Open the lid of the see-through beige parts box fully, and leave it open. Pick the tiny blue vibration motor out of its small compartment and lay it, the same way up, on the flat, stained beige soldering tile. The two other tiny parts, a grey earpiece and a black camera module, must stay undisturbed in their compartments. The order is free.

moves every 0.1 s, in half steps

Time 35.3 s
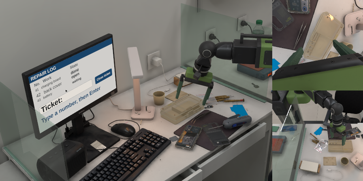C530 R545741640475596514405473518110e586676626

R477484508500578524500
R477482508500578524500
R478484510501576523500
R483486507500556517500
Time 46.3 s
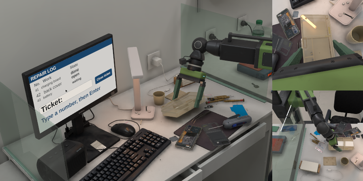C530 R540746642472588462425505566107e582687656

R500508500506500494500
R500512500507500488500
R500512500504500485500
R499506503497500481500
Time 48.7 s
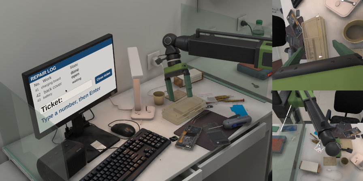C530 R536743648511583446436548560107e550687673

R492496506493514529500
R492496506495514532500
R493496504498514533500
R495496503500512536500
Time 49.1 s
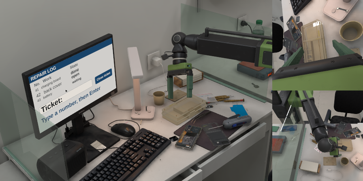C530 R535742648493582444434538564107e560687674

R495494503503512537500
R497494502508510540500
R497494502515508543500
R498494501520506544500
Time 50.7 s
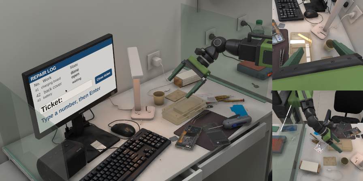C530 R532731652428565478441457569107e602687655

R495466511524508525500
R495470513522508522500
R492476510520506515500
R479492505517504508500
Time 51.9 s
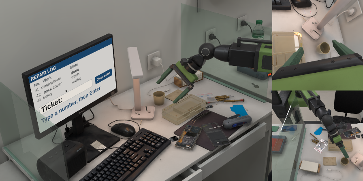C530 R519737653435576504443447563106e588687642

hold
hold
R493508504
hold
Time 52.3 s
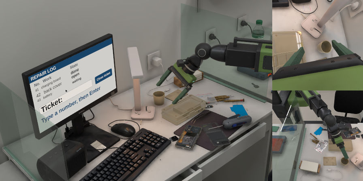C530 R519739653439579505442451565102e583687641

R496506501500500500500
hold
hold
hold
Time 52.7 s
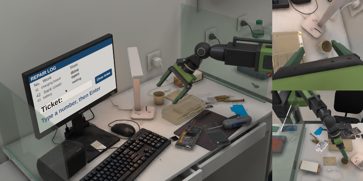C530 R519739653439580502442454567101e582687643

hold
R494506502500500500503
hold
R492504503503500501505
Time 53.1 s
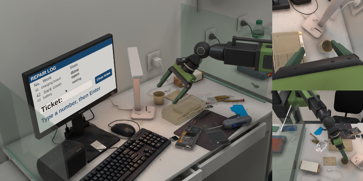C530 R520740653440580499441457569098e582687644

R496506501502500499500
hold
hold
R494502499
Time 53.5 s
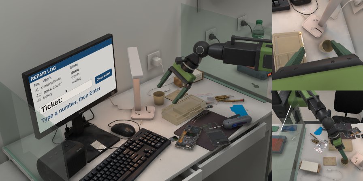C530 R520740653441581497441460571097e581687646

hold
R494500499512498504500
R494498499513498505500
R494496499513496508500
R494492499511494509500
R496486498509492513500
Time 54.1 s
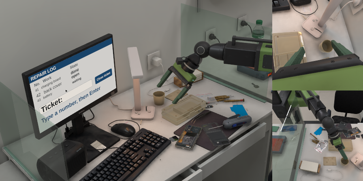C530 R520740653440580498442458570099e583687646

R499482498507492514500
hold
hold
hold
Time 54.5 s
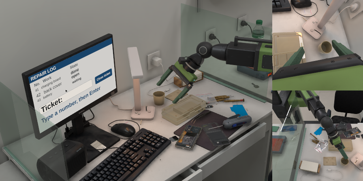C530 R520738653436577497442454567103e586687645

hold
hold
hold
hold
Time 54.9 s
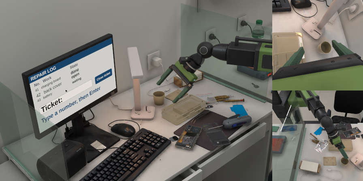C530 R519738653435576498442452566103e586687645

hold
R500494500
R500482500e500482500
R500464500e502466499
R500448500e502452499
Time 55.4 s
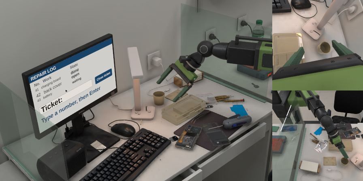C530 R519736653435576498442452566103e586685645

R499442498e500442500
R499450498e500450500
R499468498e500468500
R500484500
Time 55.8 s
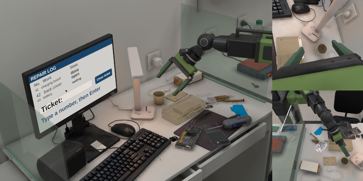C530 R519728653435576498442452566103e586677645

hold
hold
hold
R523516487508504490507
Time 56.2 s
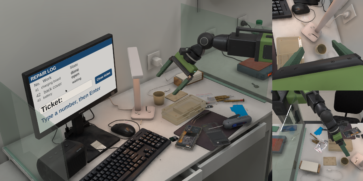C530 R520727653435576498442452566103e586676645

R545530474516506477500
R565542464522510468500
R571542462527512465500
R575538461528512462500
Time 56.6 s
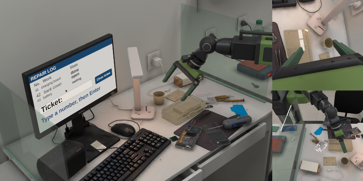C530 R529733648448585510438454564110e588676635

R574532460528512462500
R576526459528512462500
R572520461526512463500
R554512473520508472500
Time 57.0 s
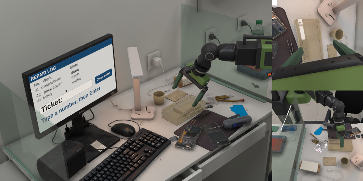C530 R540737641466591525433458561110e588676621

hold
hold
R503502498
hold
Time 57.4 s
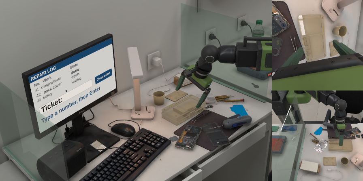C530 R543737640471591529432459561110e587676617

hold
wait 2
R500504500
R500518500e502518499
R500536500e500536500
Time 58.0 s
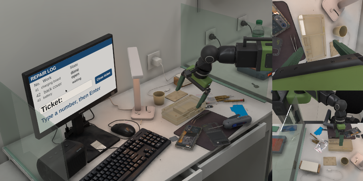C530 R543738640471591528432459561110e587677617

R500552500e500550500
R500558500e500558500
R500554500e502554499
R500538500e502538499
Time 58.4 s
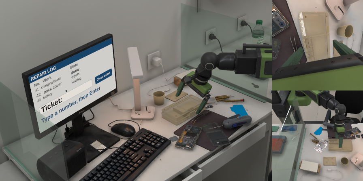C530 R543746640471591528432459561110e587685617

hold
hold
hold
hold
R497500499
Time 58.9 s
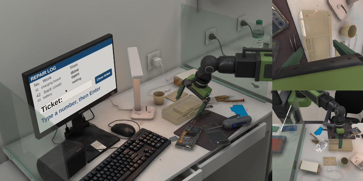C530 R543749640471591528432459561110e587688617

R494500502
R492500503
R492500506
R493500507
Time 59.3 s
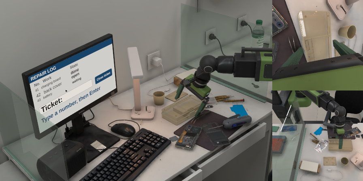C530 R542749641471591528432459561110e586688617

R493500507
R493498507
R491498508
R491500508
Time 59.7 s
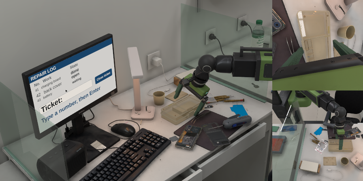C530 R541749642471591528432459561110e585687618

R493500507
R494502506
R494504506498500497500
R494506506494500494500
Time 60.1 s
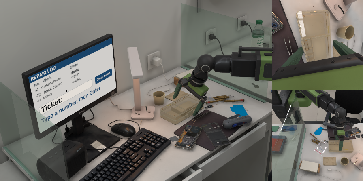C530 R540749643472592528432460561110e584688619

R494510506492500491500
R496512505491500490500
R497512502489500488500
R498510501491500490500
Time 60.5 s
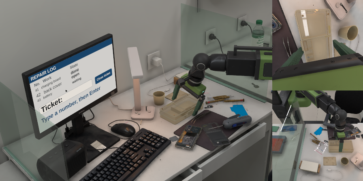C530 R539751644477594523430467563110e580688623

hold
R500504500497500495500
hold
hold
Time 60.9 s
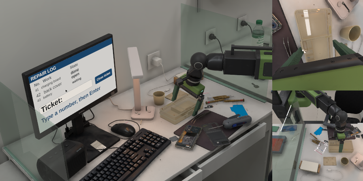C530 R539752644479596521429471564110e577688624

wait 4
R500498500
hold
hold
hold
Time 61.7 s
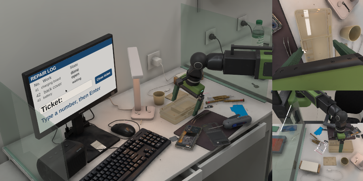C530 R539752644479596521429471564110e577687624

hold
R501500497500498500500
R502500496500494500480
hold
R501500497
hold
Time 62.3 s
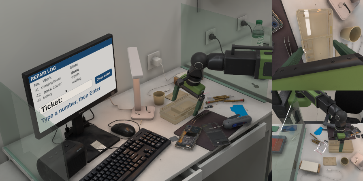C530 R539751643479596521427471562110e578687624

hold
hold
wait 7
R500500500498500501500
R498500501490498507500
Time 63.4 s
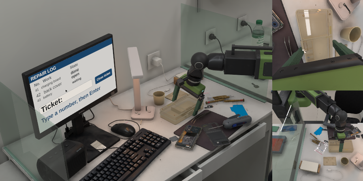C530 R539751643479596520427470562106e578687624

R498500501479494512500
R498498501471492517500
R497494502467490520500
R497490502467490520500
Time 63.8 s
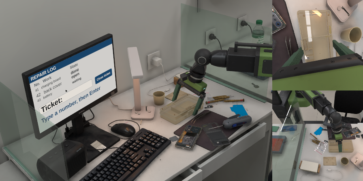C530 R539751643470595505427473563106e582687631

R497484499467490520500
R497480499467490520500
R499478498471492517500
R499482498479494512500
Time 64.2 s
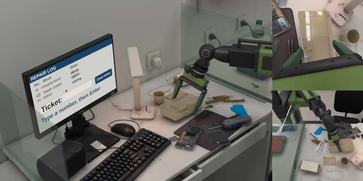C530 R539749643461591488426476563106e588687641

hold
hold
hold
R500500500498500501500
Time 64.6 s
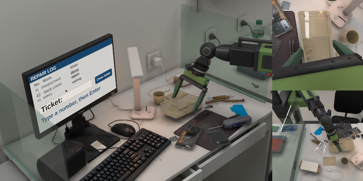C530 R539748643459590485426477563106e589687644

hold
hold
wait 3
R500508500e498508501
R500518500e498518501
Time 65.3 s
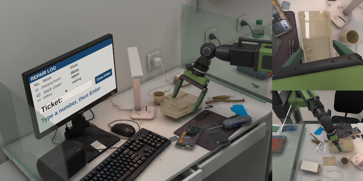C530 R539748643459590485426477563106e589688644

R500524500e498524501
hold
R499510498
hold
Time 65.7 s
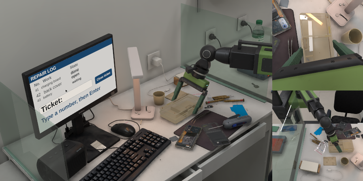C530 R539751643459590484426477563106e589691644

hold
R500500500
hold
hold
R500500500497500499509
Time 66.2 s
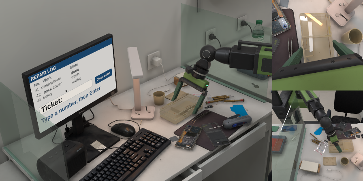C530 R539751643459590484426477563106e589691644

R500502500495500496500
hold
hold
hold
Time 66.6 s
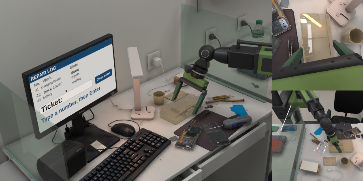C530 R539751643461590483426480564107e588691645

hold
R500500500497500499500
R500498500494500499500
R500496500490498499500
R500496500487498499500
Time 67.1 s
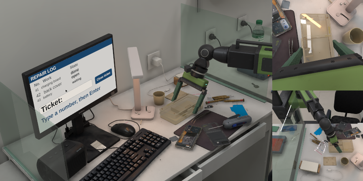C530 R539751643461590479425483564107e588691646

R500494500486498497500
R498494501485500496500
hold
hold
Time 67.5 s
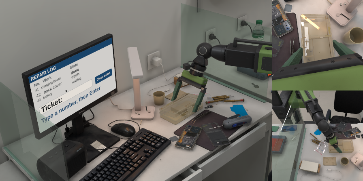C530 R538750643463589473425488565107e586691651

R499500498497500499500
hold
R500500500
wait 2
R500498500496500498500
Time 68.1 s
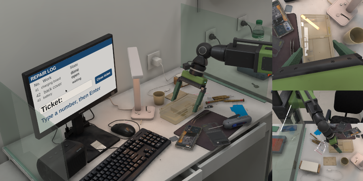C530 R538750643463589472425489565107e586691651

R501496497492500496500
R502494496487502495500
R504494495484502494500
R506492494483504492500
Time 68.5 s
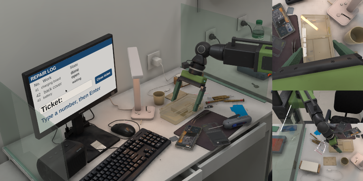C530 R539750643465588468425495566107e585691654

R506492494482504491500
R506492494484504491500
R504494495488502493500
hold
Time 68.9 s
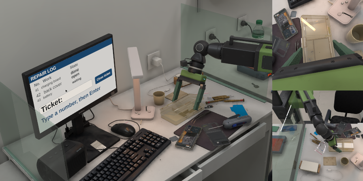C530 R540749642468586461426504568107e583691657

R501498497496500498500
hold
R500500500
hold
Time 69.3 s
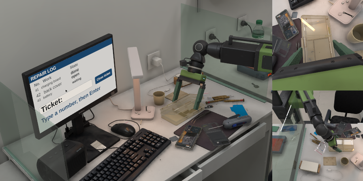C530 R540748642469586459427506568107e583691657

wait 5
R500496500
R500488500e500488500
R500478500e500478500
R500476500e500476500
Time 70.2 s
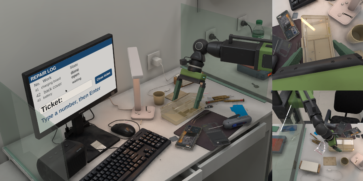C530 R540747642469586459427505568107e583689658

hold
hold
hold
hold
R500506500504500495500
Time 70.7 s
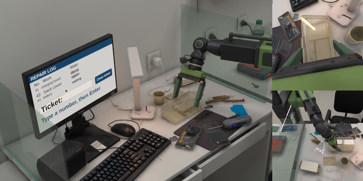C530 R540745642469586459427505568107e583687658

R500512500506500491500
R498516501509498484500
R498516501507498481500
R499510503499498481500
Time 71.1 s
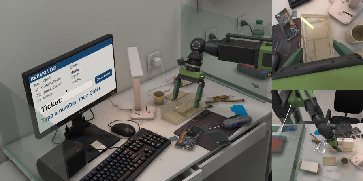C530 R540747642475589462427508567107e579687656

R499500503490500482500
R498494504484502480500
R496488505480502475509
R494486506479502468500
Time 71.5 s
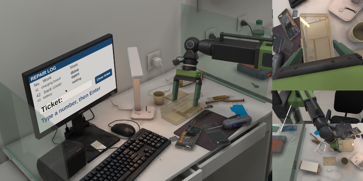C530 R539747642485589456428520567107e572687661

R494486506481500465500
R496486505487496466500
R496488505489494469500
R498492504493494476500
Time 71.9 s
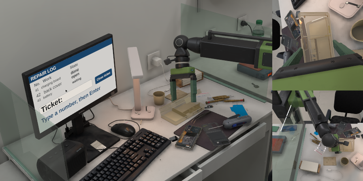C530 R539745643501586449433539563107e561687667

R498494504496496483500
hold
hold
hold
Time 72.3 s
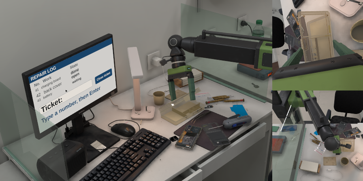C530 R539744644508585447435544561107e556687668

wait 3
R500500500501500497500
R498502501
hold
R497502502500500500510
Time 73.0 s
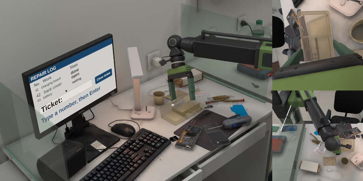C530 R538744644509585447435545561107e555687668

hold
R498500504
R498500504
hold
